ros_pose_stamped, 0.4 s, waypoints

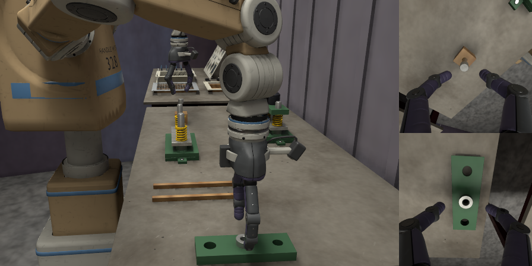R 341 -499 49, -1 0 -100, -4 -100 0, 68, tips 0 -43 146, 0 42 146. L 290 278 126, 0 0 -100, -77 -64 0, 46, tips 0 31 146, 0 -31 146. Base. Camera 214 -995 360, 11 95 -30, 99 -11 0
right_pose: {position: {x: 0.3410, y: -0.4990, z: 0.0495}, orientation: {x: 1.000, y: -0.021, z: -0.003, w: 0.001}}
right_gripper: {position: 0.0677}
right_thumb: {thumb_x: 0.0000, thumb_y: -0.0427, thumb_z: 0.1463}
right_index: {index_x: 0.0000, index_y: 0.0417, index_z: 0.1463}
left_pose: {position: {x: 0.2903, y: 0.2784, z: 0.1259}, orientation: {x: -0.906, y: 0.423, z: -0.001, w: 0.001}}
left_gripper: {position: 0.0458}
left_thumb: {thumb_x: 0.0000, thumb_y: 0.0314, thumb_z: 0.1458}
left_index: {index_x: 0.0000, index_y: -0.0311, index_z: 0.1462}
base: {forward: 0.0000, left: 0.0000, turn_left: 0.000}

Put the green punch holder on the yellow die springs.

right_pose: {position: {x: 0.3436, y: -0.4983, z: 0.0136}, orientation: {x: 1.000, y: -0.026, z: 0.000, w: 0.001}}
right_gripper: {position: 0.0680}
right_thumb: {thumb_x: 0.0000, thumb_y: -0.0428, thumb_z: 0.1463}
right_index: {index_x: 0.0000, index_y: 0.0417, index_z: 0.1464}
left_pose: {position: {x: 0.2904, y: 0.2783, z: 0.1259}, orientation: {x: -0.906, y: 0.423, z: -0.001, w: 0.001}}
left_gripper: {position: 0.0460}
left_thumb: {thumb_x: 0.0000, thumb_y: 0.0318, thumb_z: 0.1457}
left_index: {index_x: 0.0000, index_y: -0.0316, index_z: 0.1461}
